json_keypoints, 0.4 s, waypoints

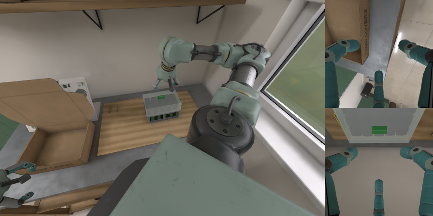R 348 -508 308, 35 -31 -88, 91 34 24, 80, tips 0 -48 147, 42 24 146, -41 24 146. L 506 126 217, 29 -15 -95, -94 13 -31, 75, tips 0 46 147, 39 -23 147, -39 -23 147. Base. Head -57 48. Camera 68 -68 688, 36 -56 -74, -84 -55 0
{"right": {"points": [305.4, -470.5, 414.3, 302.5, -524.7, 296.3, 393.1, -491.3, 320.7], "thumb": [0.0, -47.9, 146.9], "index": [41.8, 23.7, 146.3], "middle": [-40.9, 23.8, 146.2]}, "left": {"points": [471.9, 143.4, 330.8, 461.7, 132.3, 202.7, 551.0, 119.7, 231.7], "thumb": [0.0, 45.5, 146.8], "index": [39.2, -22.5, 146.9], "middle": [-39.2, -22.8, 146.7]}, "base": [0.0, 0.0, 0.000], "head": [-0.994, 0.837]}

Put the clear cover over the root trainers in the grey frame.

{"done": true}
